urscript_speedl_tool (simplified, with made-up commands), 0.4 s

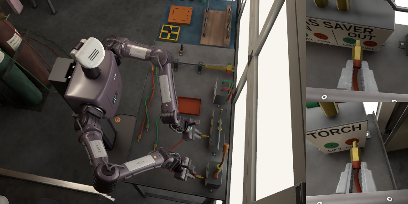R 114 1398 275, 57 80 -18, -30 -1 -96, 13. L 160 1396 490, 61 79 -6, -11 1 -99, 13. Base. Camera 1493, -6 89 45, 100 7 0

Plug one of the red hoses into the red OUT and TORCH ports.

right: speedl(in_tool([-0.049, -0.002, 0.078, 0.13, 0.02, -0.16]), a=5)
right: rq_move(255)
left: speedl(in_tool([-0.052, 0.048, 0.074, -0.12, 0.00, 0.15]), a=5)
left: rq_move(254)
set_base([0.000, 0.000, 0.000])
